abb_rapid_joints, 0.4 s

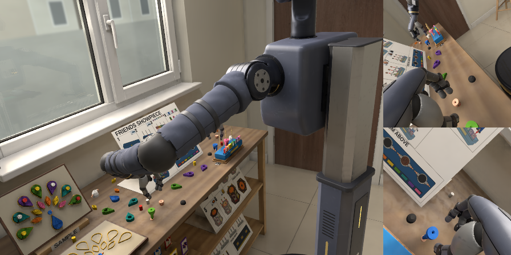R joints 63 31 -90 83 46 -42 37, 595 -74 813, 0 0 -100, 85 52 0, 27, tips 15 18 125, 15 76 126, 6 43 74, -10 40 66, -21 39 60. L joints -9 72 -12 86 122 -66 -92, 367 426 830, -3 -15 -99, -29 95 -14, 36, tips 14 -22 124, 24 -72 125, 6 -72 125, -10 -40 66, -21 -39 60. Torso joints 734. Base. Camera -518 847 1443, 76 -54 -36, -60 -79 -10
T_ROB_R: MoveAbsJ [62.8,30.7,-89.8,83.2,45.9,-41.6,36.7], vmax, fine, tool0;
T_ROB_R: g_MoveTo 26.8;
T_ROB_R: Set_thumb [15.2,17.8,124.7];
T_ROB_R: Set_index [15.1,76.1,126.0];
T_ROB_R: Set_middle [6.0,43.1,74.5];
T_ROB_R: Set_ring [-9.9,39.7,66.4];
T_ROB_R: Set_little [-21.2,38.6,60.1];
T_ROB_L: MoveAbsJ [-9.5,72.4,-12.0,85.9,122.1,-66.4,-92.1], vmax, fine, tool0;
T_ROB_L: g_MoveTo 35.6;
T_ROB_L: Set_thumb [14.5,-21.7,124.3];
T_ROB_L: Set_index [23.8,-72.3,125.0];
T_ROB_L: Set_middle [6.2,-72.2,124.8];
T_ROB_L: Set_ring [-10.0,-40.5,65.7];
T_ROB_L: Set_little [-21.2,-38.9,59.8];
Set_torso [734.3];
Set_base [0.0,0.0,0.0];

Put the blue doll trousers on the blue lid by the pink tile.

T_ROB_R: Set_index [15.6,76.1,126.0];
T_ROB_R: Set_middle [6.7,43.0,75.1];
T_ROB_R: Set_ring [-10.3,39.5,66.5];
T_ROB_R: Set_little [-20.9,38.6,59.9];
T_ROB_L: MoveAbsJ [-12.1,74.8,-12.1,86.3,116.5,-63.5,-96.8], vmax, fine, tool0;
T_ROB_L: g_MoveTo 35.1;
T_ROB_L: Set_thumb [14.6,-22.2,124.4];
T_ROB_L: Set_index [23.9,-72.0,125.0];
T_ROB_L: Set_middle [6.1,-71.9,124.7];
T_ROB_L: Set_ring [-10.1,-40.6,65.7];
T_ROB_L: Set_little [-20.9,-38.8,59.8];
